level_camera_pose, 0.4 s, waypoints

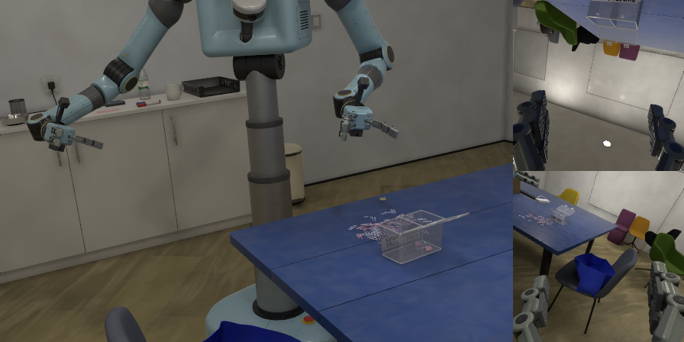R -506 322 1537, 72 10 -69, -61 -38 -69, 104. L 251 329 1377, 11 15 -98, 98 16 14, 104. Camera 548, -2 28 96, 100 9 0
R374580634572510431439462431104 L563582594511515402598516514104

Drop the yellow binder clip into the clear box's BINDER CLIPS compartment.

R374588634 L563590595512516402597517514104
